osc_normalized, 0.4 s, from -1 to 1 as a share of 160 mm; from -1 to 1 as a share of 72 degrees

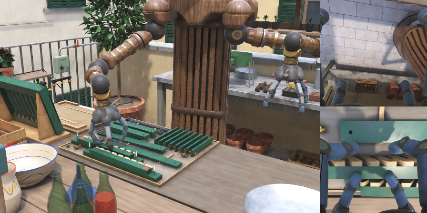R 755 -190 72, -16 4 -99, 85 52 -11, 81, tips 0 -51 179, 51 0 179, 1 50 178, -49 -2 179. L 396 550 243, 0 0 -100, 63 -77 0, 195, tips 0 110 179, 110 0 179, 0 -110 179, -110 0 179. Base. Camera 2086 582 728, -89 -35 -31, -37 93 1

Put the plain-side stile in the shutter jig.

[0.013, 0.003, -0.088, -0.031, -0.120, 0.001, 0.15, 0.000, 0.000, 0.000, 0.000, 0.000, 0.000, 0.006, 0.007, 0.003, 0.000, 0.000, 0.000, -0.005, 0.000, 0.002, 0.000, 0.000, 0.000, -1.00, 0.000, 0.000, 0.000, 0.000, 0.000, 0.000, 0.000, 0.000, 0.000, 0.000, 0.000, 0.000, 0.000, 0.000, 0.000]
